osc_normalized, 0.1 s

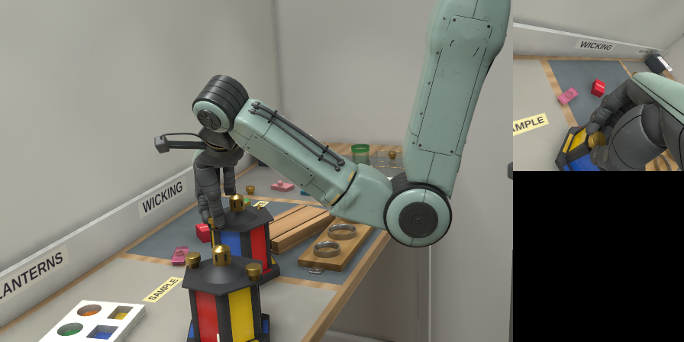R 458 242 139, 1 1 -100, 90 -43 0, 12, tips 10 40 147, 31 68 149, 8 73 150, -13 52 67. Base. Camera -517 787 562, 80 -53 -29, -57 -82 -8

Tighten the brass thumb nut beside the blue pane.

[0.000, 0.000, 0.000, 0.000, 0.000, 0.000, 0.99, -0.055, -0.085, 0.028, 0.010, 0.038, 0.013, 0.006, 0.052, 0.021, 0.000, 0.000, 0.000, 0.000, 0.000, 0.000]
